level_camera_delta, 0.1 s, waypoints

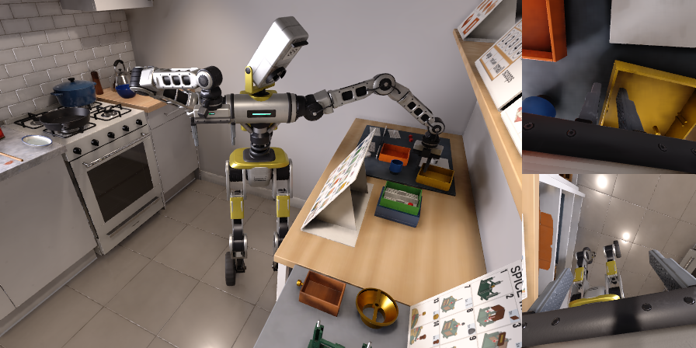R -152 448 913, 0 100 0, -100 0 -7, 110. L 737 713 1185, 0 100 0, 83 0 -56, 24. Base. Camera 1632, 0 53 85, 100 0 0

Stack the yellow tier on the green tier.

R501500500 L499500500500500500476
